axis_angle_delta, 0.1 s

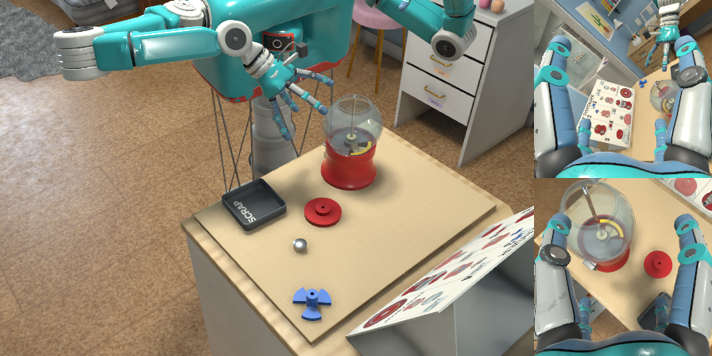R 426 -170 213, 50 50 -71, 17 -86 -49, 126, tips 0 -73 123, 73 0 123, 0 73 123, -73 0 123. L 375 118 410, 35 -93 -7, -93 -35 0, 126, tips 0 73 123, 73 0 123, 0 -73 123, -73 0 123. Camera 1170 -708 863, -64 37 -68, 53 85 -4

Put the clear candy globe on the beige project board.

right position: -0.5 3.8 -0.5; rotation: 0.04 0.06 1.00 1.5; thumb: 0.0 0.0 0.0; index: 0.0 0.0 0.0; middle: 0.0 0.1 0.0; ring: 0.0 0.0 0.0
left position: 0.0 0.0 0.0
